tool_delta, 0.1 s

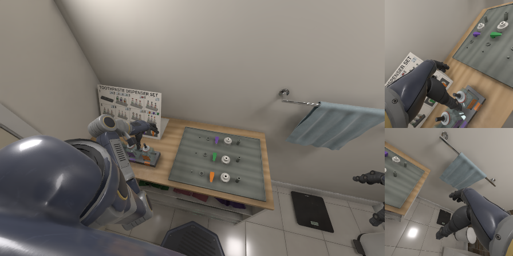R 490 436 105, 0 100 0, 36 0 93, 96, tips 15 -12 123, 21 106 124, 4 106 125, -13 107 122, -28 104 102. L -220 574 409, 3 100 5, -61 6 -79, 96, tips 15 12 123, 24 -105 124, 6 -105 126, -10 -40 66, -22 -39 59. Base. Head 26 50. Camera 771, 0 77 64, 100 0 0

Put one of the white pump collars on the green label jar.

R500500500500500500500 L505493499t500498500i500503501m500501500r500500500l500500499 B500500500
